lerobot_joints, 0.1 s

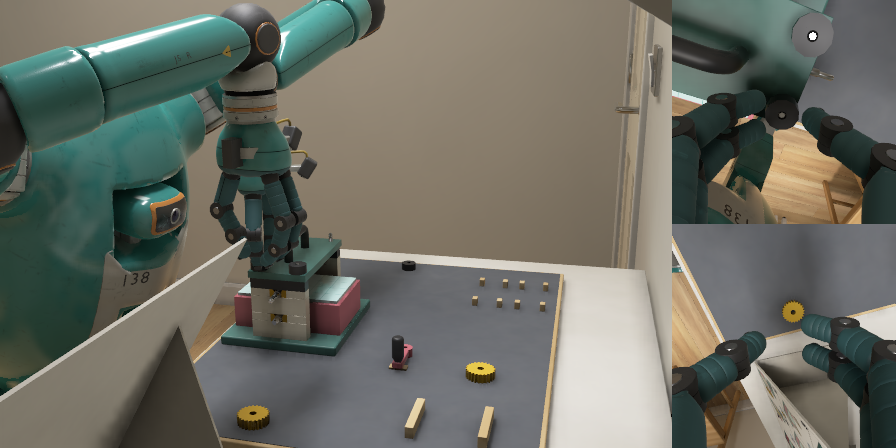R joints 115 72 -63 115 109 -100 77, 433 -172 1009, 0 0 -100, 100 -9 0, 24, tips 0 -21 146, 12 20 146, -12 20 147. L joints 140 42 -92 118 -67 72 35, 341 -19 948, 0 1 -100, 42 -91 0, 24, tips 0 21 145, 12 -20 146, -12 -20 147. Torso joints 400. Base. Camera 898 -932 1285, -42 87 -27, 90 43 -2
{"right_j1.pos": 115.2, "right_j2.pos": 72.1, "right_j3.pos": -63.3, "right_j4.pos": 115.3, "right_j5.pos": 109.1, "right_j6.pos": -99.5, "right_j7.pos": 77.5, "right_grip.pos": 19, "right_thumb_x.pos": 0.0, "right_thumb_y.pos": -21.1, "right_thumb_z.pos": 145.5, "right_index_x.pos": 11.5, "right_index_y.pos": 19.7, "right_index_z.pos": 146.3, "right_middle_x.pos": -11.5, "right_middle_y.pos": 20.4, "right_middle_z.pos": 146.9, "left_j1.pos": 140.2, "left_j2.pos": 41.9, "left_j3.pos": -91.5, "left_j4.pos": 118.2, "left_j5.pos": -66.8, "left_j6.pos": 72.1, "left_j7.pos": 34.7, "left_grip.pos": 19, "left_thumb_x.pos": 0.0, "left_thumb_y.pos": 21.2, "left_thumb_z.pos": 145.5, "left_index_x.pos": 11.5, "left_index_y.pos": -20.5, "left_index_z.pos": 146.4, "left_middle_x.pos": -11.5, "left_middle_y.pos": -20.3, "left_middle_z.pos": 146.6, "t1.pos": 399.7, "forward.pos": 0.0, "left.pos": 0.0, "turn_left.pos": 0.0}

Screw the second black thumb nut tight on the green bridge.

{"right_j1.pos": 115.3, "right_j2.pos": 72.1, "right_j3.pos": -63.3, "right_j4.pos": 115.3, "right_j5.pos": 109.1, "right_j6.pos": -99.6, "right_j7.pos": 77.5, "right_grip.pos": 20, "right_thumb_x.pos": 0.0, "right_thumb_y.pos": -21.4, "right_thumb_z.pos": 145.6, "right_index_x.pos": 11.5, "right_index_y.pos": 20.1, "right_index_z.pos": 146.4, "right_middle_x.pos": -11.5, "right_middle_y.pos": 20.5, "right_middle_z.pos": 146.9, "left_j1.pos": 143.4, "left_j2.pos": 41.7, "left_j3.pos": -94.7, "left_j4.pos": 118.2, "left_j5.pos": -65.1, "left_j6.pos": 69.6, "left_j7.pos": 61.7, "left_grip.pos": 19, "left_thumb_x.pos": 0.0, "left_thumb_y.pos": 20.4, "left_thumb_z.pos": 145.4, "left_index_x.pos": 11.5, "left_index_y.pos": -20.8, "left_index_z.pos": 146.5, "left_middle_x.pos": -11.5, "left_middle_y.pos": -20.2, "left_middle_z.pos": 146.5, "t1.pos": 399.7, "forward.pos": 0.2, "left.pos": -0.2, "turn_left.pos": 0.0}
